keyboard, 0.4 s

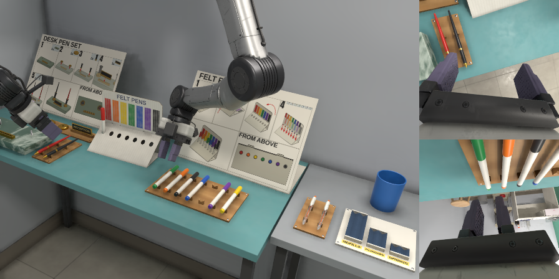R -80 592 1018, -24 84 -48, 91 3 -40, 23. L -435 540 1054, 46 80 39, 64 0 -77, 94. Base. Camera 689, 3 46 89, 100 -7 0

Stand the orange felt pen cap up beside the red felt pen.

R> d28 f30 s7 k15 e2 j5
